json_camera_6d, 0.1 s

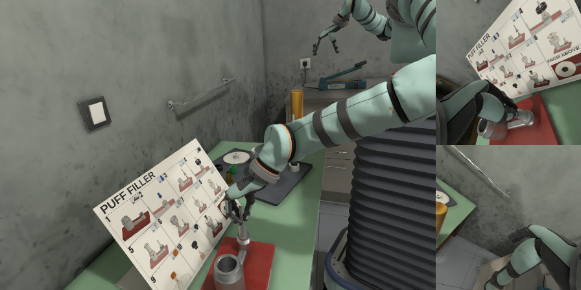R 486 -419 1086, 14 92 38, -73 -16 67, 81, tips 13 -10 103, 18 89 104, 3 90 105. L 55 166 554, 11 92 38, 99 -13 3, 0, tips 13 -33 105, 18 -42 105, 3 -45 106. Base. Camera 489, -13 -92 -38
{"right": {"position": [0.486, -0.419, 1.086], "rotation": [-0.672, 0.365, -0.645, -0.728, -0.164, 0.665], "gripper": 0.081, "thumb": [0.013, -0.010, 0.103], "index": [0.018, 0.089, 0.104], "middle": [0.003, 0.090, 0.105]}, "left": {"position": [0.055, 0.166, 0.554], "rotation": [-0.078, -0.374, 0.924, 0.991, -0.132, 0.030], "gripper": 0.000, "thumb": [0.013, -0.033, 0.105], "index": [0.018, -0.042, 0.105], "middle": [0.003, -0.045, 0.106]}, "base": [0.000, 0.000, 0.000]}

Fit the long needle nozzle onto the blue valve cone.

{"right": {"position": [0.486, -0.419, 1.086], "rotation": [-0.671, 0.366, -0.645, -0.728, -0.164, 0.665], "gripper": 0.081, "thumb": [0.013, -0.010, 0.103], "index": [0.018, 0.089, 0.104], "middle": [0.003, 0.090, 0.105]}, "left": {"position": [0.055, 0.166, 0.553], "rotation": [-0.078, -0.374, 0.924, 0.991, -0.133, 0.030], "gripper": 0.001, "thumb": [0.013, -0.031, 0.105], "index": [0.018, -0.044, 0.106], "middle": [0.003, -0.047, 0.106]}, "base": [0.000, 0.000, 0.000]}
